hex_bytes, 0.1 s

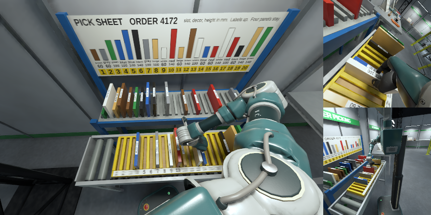R 211 705 258, 1 100 4, 100 -1 4, 4, tips 15 34 124, 16 60 125, 7 45 63, -10 42 56, -22 42 51. Base. Head -26 52. Camera 1578, 0 79 61, 100 0 0

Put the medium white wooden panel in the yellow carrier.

80080080080080E802FFF800800800800800800800800800800800800800800800800800800800800
